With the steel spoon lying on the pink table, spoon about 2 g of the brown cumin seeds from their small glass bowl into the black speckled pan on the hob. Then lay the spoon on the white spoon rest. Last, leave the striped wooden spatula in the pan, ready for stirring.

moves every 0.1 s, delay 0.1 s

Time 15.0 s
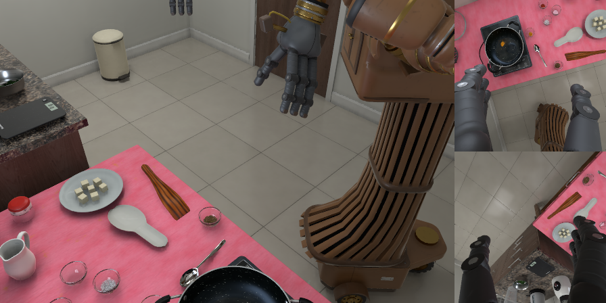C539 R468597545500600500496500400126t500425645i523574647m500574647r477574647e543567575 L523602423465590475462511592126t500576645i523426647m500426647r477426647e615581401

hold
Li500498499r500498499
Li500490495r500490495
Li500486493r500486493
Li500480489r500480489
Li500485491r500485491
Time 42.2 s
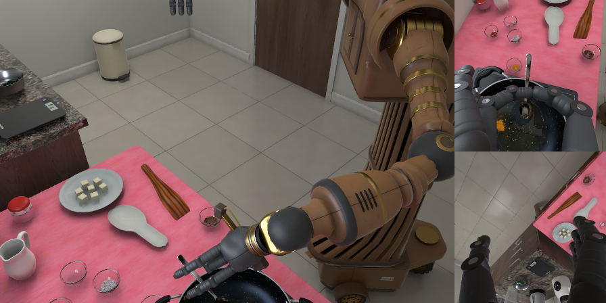C539 R468597546500600500496500400126t500425645i523574647m500574647r477574647e543567575 L490676380440574530558515581000t500512629i523411639m500497629r477411640e601627402

Lm500501500
L500500501i500499499m500501500r500499499
L498502501499500498500t500503499i500495497m500494501r500495497
L496505501498501496500t500509499i500490493m500486501r500490493
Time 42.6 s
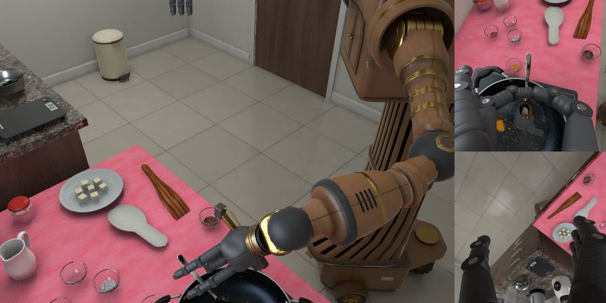C539 R468597546500600500496500400126t500425645i523574647m500574647r477574647e543567575 L490676380440574530558515580000t500512629i523410639m500497629r477410639e601627402

L493509501497502494500t500512501i500489491m500482502r500489491
L490512502496502493500t500510501i500493494m500486501
L488513503495502492500t500506500
L488513503495502491500t500502500i500496496m500497500r500498498
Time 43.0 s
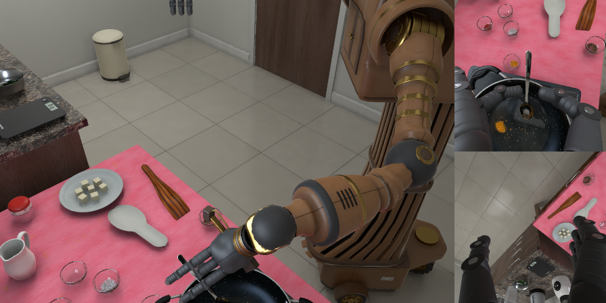C539 R468597546500600500496500400126t500425645i523574647m500574647r477574647e543567575 L486682380449582527562513578026t500523629i523400632m500479631r477402633e589637409

L488513503495502491500i500497497
L489513503495502491500i500497497r500498498
L490513503496501493500i500497498m500501500r500495496
L491512503496501495500
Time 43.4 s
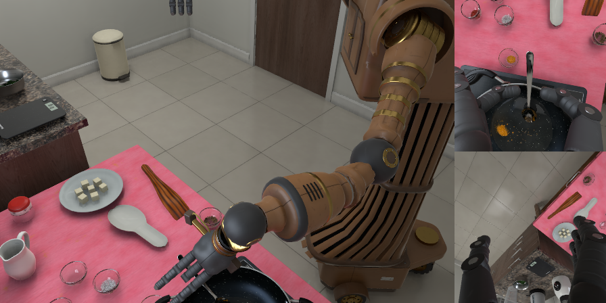C539 R468597546500600500496500400126t500425645i523574647m500574647r477574647e543567575 L481688382461589523565509575027t500523629i523399631m500478631r477403634e575641416

L494511503497501496500
L496509503
L497508502r500498498
L497507501
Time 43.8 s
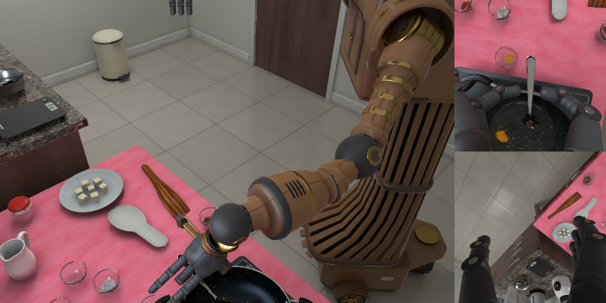C539 R468597546500600500496500400126t500425645i523574647m500574647r477574647e543567575 L479693383464591521566509574026t500523629i523398629m500479631r477399630e570641420

L498504500
L500502500r500498498
hold
Lr500497497
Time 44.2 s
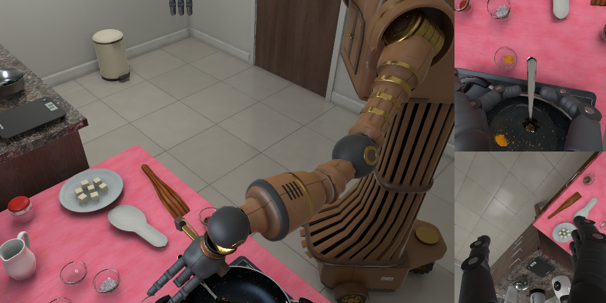C539 R468597546500600500496500400126t500425645i523574647m500574647r477574647e543567575 L478694383464591521566509574026t500523630i523397629m500479631r477399631e569641420

hold
hold
L500500501t500498500m500501500r500498498
L499501502t500497498i500502502m500504498r500499499
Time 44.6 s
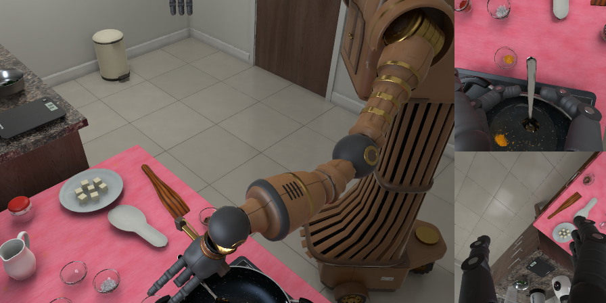C539 R468597546500600500496500400126t500425645i523574647m500574647r477574647e543567575 L478694383464591521566509574026t500523630i523397629m500479631r477400631e569642420

Lt500496499i500499500m500503500r500498498
Lt500499499i500501501m500502499r500498498
Lt500497499i500503503m500504499r500501500
Lt500501500i500500499m500501500r500497497
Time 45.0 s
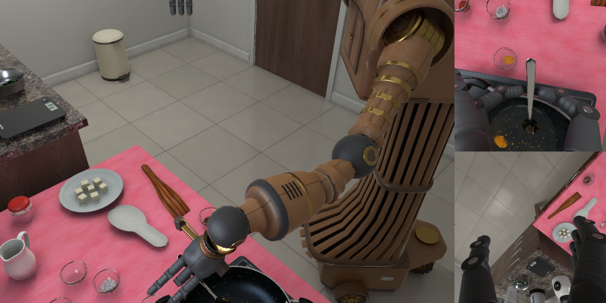C539 R468597546500600500496500400126t500425645i523574647m500574647r477574647e543567575 L478694383464591521566509574020t500520628i523399631m500483630r477402633e569642421

Lt500498501i500498498m500502501
Lt500496501m500504501
hold
Lt500495500m500505500
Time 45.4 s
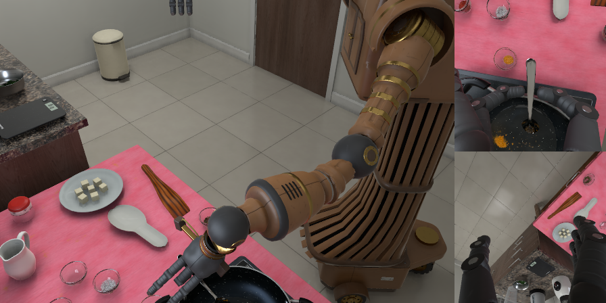C539 R468597546500600500496500400126t500425645i523574647m500574647r477574647e543567575 L478694383464591521566509574013t500517629i523397629m500486630r477401633e569642421

Lt500496500m500505500
Lt500496500m500505500
Lt500496500m500505500
Lt500498499m500501500
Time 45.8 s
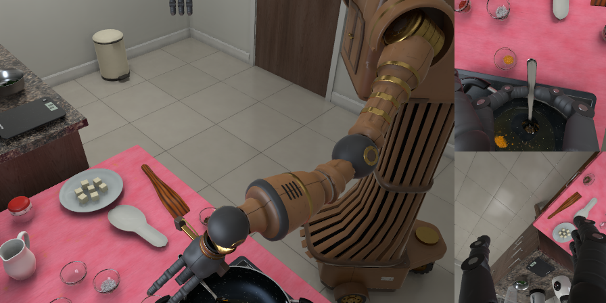C539 R468597546500600500496500400126t500425645i523574647m500574647r477574647e543567575 L478694383464591521566509574006t500514630i523397629m500491631r477401633e569642421

Lt500499498i500502501m500503498r500497497
Lt500498497i500506505m500505496r500501500
Lt500498498i500506505r500503502
Lt500497499i500506505m500506497r500503503
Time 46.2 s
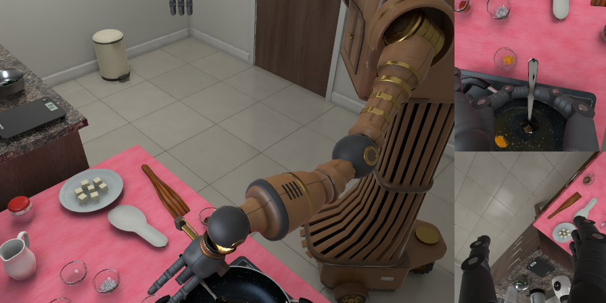C539 R468597546500600500496500400126t500425645i523574647m500574647r477574647e543567575 L478694383464591521566509574004t500513628i523401632m500491630r477404635e569642421

Li500506505r500502501
Li500507505r500501500
Li500507504r500502501
L501498500i500507504r500506504
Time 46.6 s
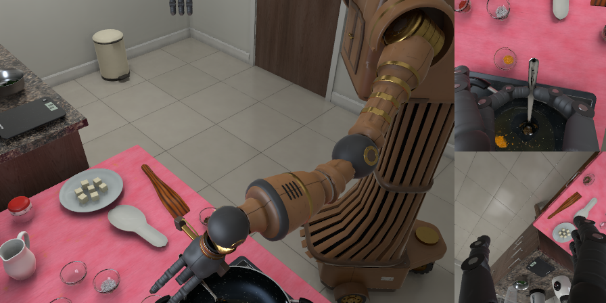C539 R468597546500600500496500400126t500425645i523574647m500574647r477574647e543567575 L478694383464591521566509574003t500513629i523408638m500492630r477408638e569642421

L501497500i500507504r500507504
L500493500
L500490500i500505503
L501490500r500503501
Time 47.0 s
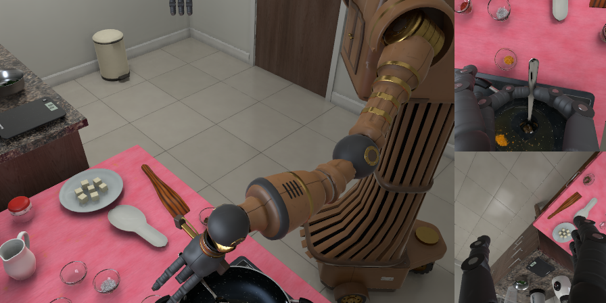C539 R468597546500600500496500400126t500425645i523574647m500574647r477574647e543567575 L478692383464591521566509574003t500513629i523416642m500492630r477415642e569641420

L501492500
hold
L500498500
hold
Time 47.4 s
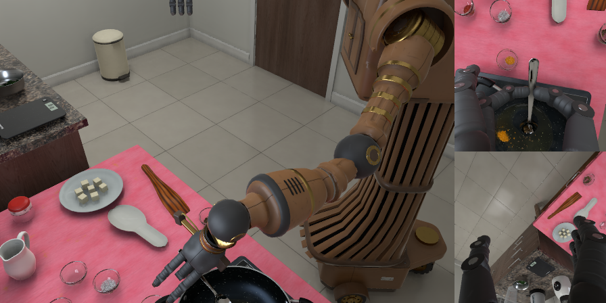C539 R468597546500600500496500400126t500425645i523574647m500574647r477574647e543567575 L478690383464591521566509574003t500513629i523418643m500492630r477418643e570641420

hold
hold
hold
hold
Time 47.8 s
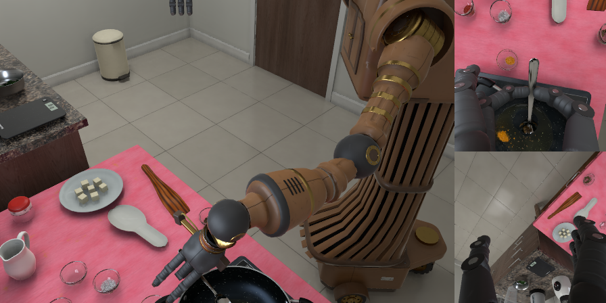C539 R468597546500600500496500400126t500425645i523574647m500574647r477574647e543567575 L478690383464591521566509574003t500513629i523418643m500492630r477418643e570641420

hold
hold
hold
hold
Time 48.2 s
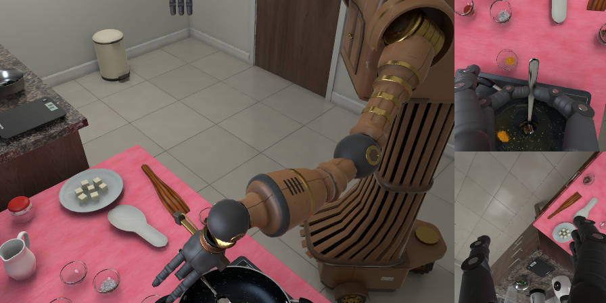C539 R468597546500600500496500400126t500425645i523574647m500574647r477574647e543567575 L478690383464591521566509574003t500513629i523418643m500492630r477418643e570641420

hold
L501496498502499502500i500497499r500498499
L503493496504499504500i500495497r500495498
L505488493508498508500i500494497r500494497
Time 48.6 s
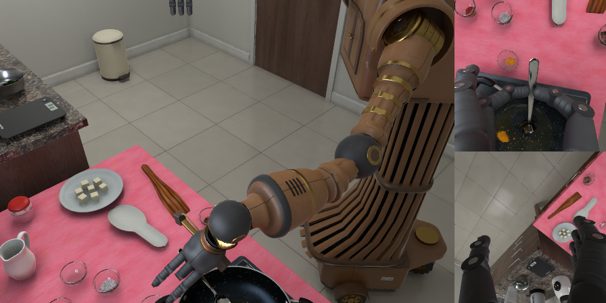C539 R468597546500600500496500400126t500425645i523574647m500574647r477574647e543567575 L479689382461589523565509575003t500513629i523415642m500492630r477416642e571640418

L507484491511497511500i500495497r500495497
L509482488512497512500r500497498
L510483487512497513500
L510484487512496513500
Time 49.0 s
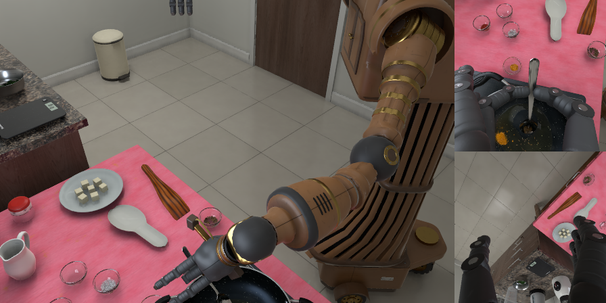C539 R468597546500600500496500400126t500425645i523574647m500574647r477574647e543567575 L481682379447578534561507579003t500513629i523411639m500492630r477411639e577638414

L512485487513496514500
L513487486512497514500i500499499r500498499
L514488486511497514500
L515490488511497514500
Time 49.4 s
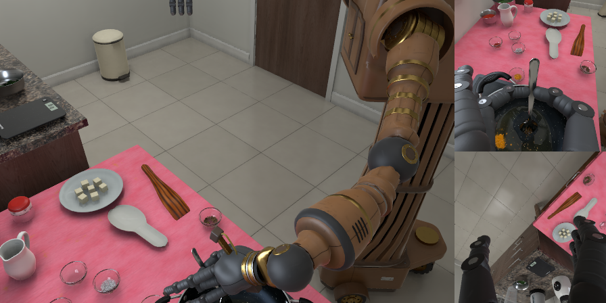C539 R468597546500600500496500400126t500425645i523574647m500574647r477574647e543567575 L487675372429555544555504584003t500513629i523410639m500493630r477409638e586635409

L514492489510497513500
L511494491507498510500
L507497495505499507500
L503498498
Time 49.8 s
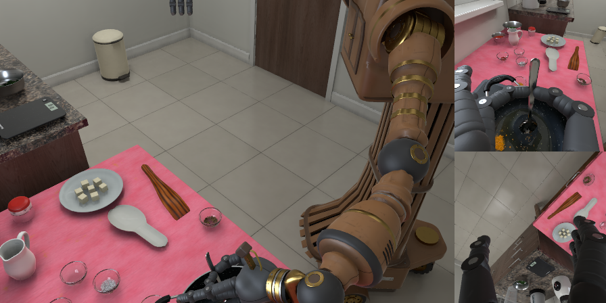C539 R468597546500600500496500400126t500425645i523574647m500574647r477574647e543567575 L491672368421540547552503586003t500513629i523410638m500493630r477409638e589635408

L501499500501500501500
hold
hold
hold
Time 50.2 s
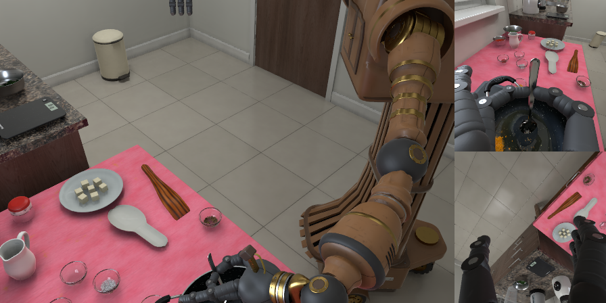C539 R468597546500600500496500400126t500425645i523574647m500574647r477574647e543568575 L492672368420537547552502586003t500513629i523410638m500493630r477409638e589635408

hold
hold
hold
hold
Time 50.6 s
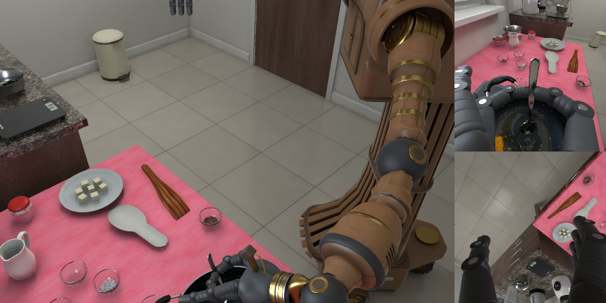C539 R468597546500600500496500400126t500425645i523574647m500574647r477574647e543568575 L492672368420537547552502586003t500513629i523410638m500493630r477409638e589635408

hold
hold
hold
hold
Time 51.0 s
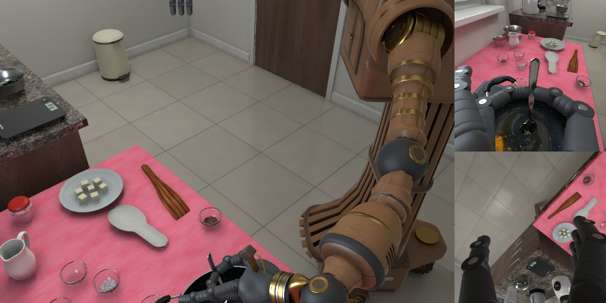C539 R468597546500600500496500400126t500425645i523574647m500574647r477574647e543568575 L492672368420537547552502586003t500513629i523410638m500493630r477409638e589635408

hold
hold
hold
hold
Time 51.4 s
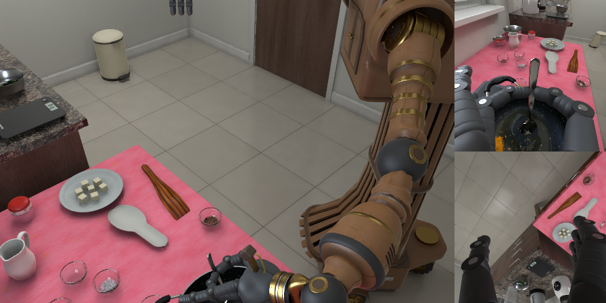C539 R468597546500600500496500400126t500425645i523574647m500574647r477574647e543568575 L492672368420537547552502586003t500513629i523410638m500493630r477409638e589635408

hold
hold
hold
hold
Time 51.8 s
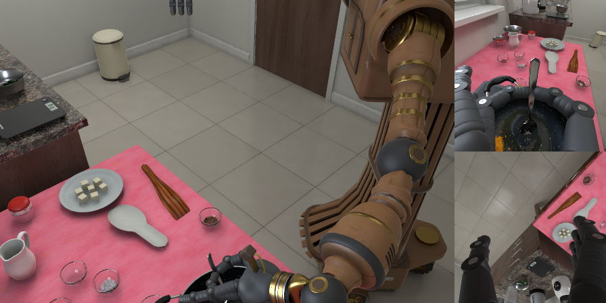C539 R468597546500600500496500400126t500425645i523574647m500574647r477574647e543568575 L492672368420537547552502586003t500513629i523410638m500493630r477409638e589635408

hold
hold
hold
hold
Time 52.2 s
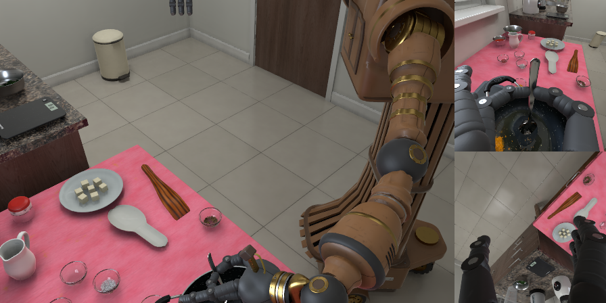C539 R468597546500600500496500400126t500425645i523574647m500574647r477574647e543568575 L492672368420537547552502586003t500513629i523410638m500493630r477409638e589635408

hold
hold
hold
hold
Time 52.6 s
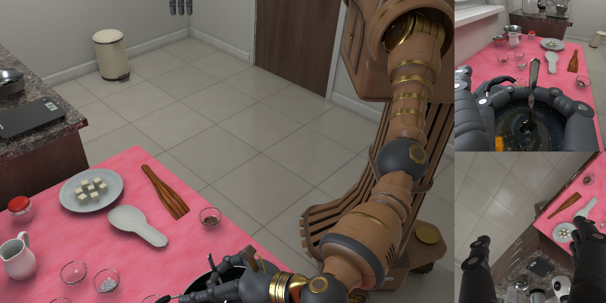C539 R468597546500600500496500400126t500425645i523574647m500574647r477574647e543568575 L492672368420537547552502586003t500513629i523410638m500493630r477409638e589635408

hold
hold
hold
hold
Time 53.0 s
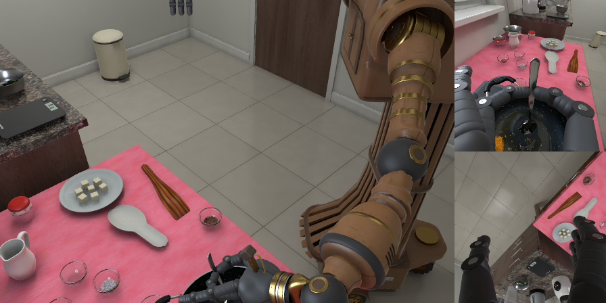C539 R468597546500600500496500400126t500425645i523574647m500574647r477574647e543568575 L492672368420537547552502586003t500513629i523410638m500493630r477409638e589635408

hold
hold
hold
hold
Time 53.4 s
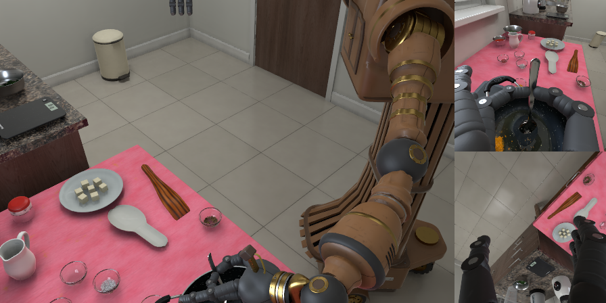C539 R468597546500600500496500400126t500425645i523574647m500574647r477574647e543568575 L492672368420537547552502586003t500513629i523410638m500493630r477409638e589635408

Lt500496498m500504499
hold
hold
hold
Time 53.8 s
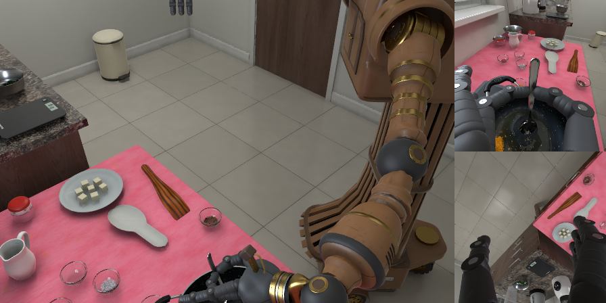C539 R468597546500600500496500400126t500425645i523574647m500574647r477574647e543568575 L492672368420537547552502586003t500513630i523410638m500493630r477409638e589635408

hold
hold
hold
hold
